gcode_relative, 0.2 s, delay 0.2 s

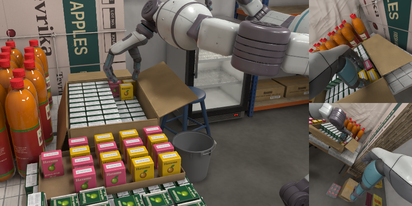R 452 -559 427, 0 0 -100, 100 0 0, 119, tips 21 -14 152, 30 130 154, 6 130 155. L 810 -323 231, 2 1 -100, -100 2 -2, 53, tips 21 -17 153, 34 -91 154, 9 -91 155. Base. Camera 992 775 622, -24 -88 -41, -96 26 0

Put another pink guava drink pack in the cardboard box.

T2 G91 G1 X13.7 Y41.1 Z3.4 A0.1 B-0.2 C0.5 S52.0
T2 M100 (thumb) 0.0 -1.0 0.0
